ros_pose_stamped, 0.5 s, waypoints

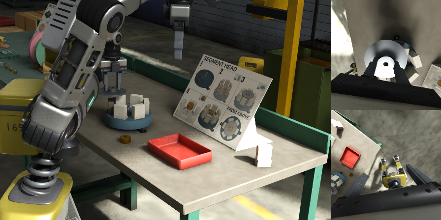R 341 18 485, 0 0 -100, 0 -100 0, 110. L 65 712 152, 0 0 -100, 88 47 0, 43. Base. Camera 364 -1327 798, -4 94 -34, 100 5 4
right_pose: {position: {x: 0.3407, y: 0.0183, z: 0.4853}, orientation: {x: 1.000, y: 0.000, z: 0.000, w: 0.000}}
right_gripper: {position: 0.1100}
left_pose: {position: {x: 0.0652, y: 0.7120, z: 0.1520}, orientation: {x: 0.513, y: 0.859, z: 0.000, w: 0.000}}
left_gripper: {position: 0.0435}
base: {forward: 0.0000, left: 0.0000, turn_left: 0.000}

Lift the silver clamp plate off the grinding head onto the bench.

right_pose: {position: {x: 0.3405, y: 0.0177, z: 0.4853}, orientation: {x: 1.000, y: 0.000, z: 0.000, w: 0.000}}
left_pose: {position: {x: -0.0476, y: 0.7251, z: 0.1237}, orientation: {x: 0.563, y: 0.826, z: 0.000, w: -0.001}}
left_gripper: {position: 0.0303}
